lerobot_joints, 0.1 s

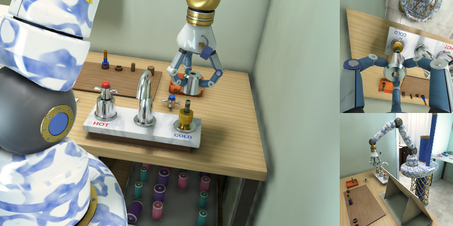R joints 27 24 2 105 -1 51 -100, 460 -194 1012, 0 0 -100, 27 96 0, 40, tips 0 -30 133, 23 13 132, -24 14 132. Torso joints 582. Base. Camera -282 -191 1372, 85 4 -52, 11 -99 10
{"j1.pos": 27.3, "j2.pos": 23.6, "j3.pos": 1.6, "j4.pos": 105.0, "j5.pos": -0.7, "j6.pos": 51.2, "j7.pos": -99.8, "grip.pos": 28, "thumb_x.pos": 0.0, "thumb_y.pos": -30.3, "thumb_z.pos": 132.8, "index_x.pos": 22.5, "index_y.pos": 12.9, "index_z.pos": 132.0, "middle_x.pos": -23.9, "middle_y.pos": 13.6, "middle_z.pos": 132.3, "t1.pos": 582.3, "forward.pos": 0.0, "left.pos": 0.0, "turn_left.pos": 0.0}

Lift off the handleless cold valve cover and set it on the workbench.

{"j1.pos": 23.9, "j2.pos": 30.6, "j3.pos": -0.4, "j4.pos": 96.9, "j5.pos": 0.5, "j6.pos": 52.3, "j7.pos": -99.0, "grip.pos": 17, "thumb_x.pos": 0.0, "thumb_y.pos": -22.8, "thumb_z.pos": 129.4, "index_x.pos": 11.4, "index_y.pos": 6.5, "index_z.pos": 125.7, "middle_x.pos": -12.6, "middle_y.pos": 7.2, "middle_z.pos": 126.1, "t1.pos": 582.4, "forward.pos": 0.1, "left.pos": 0.1, "turn_left.pos": 0.0}
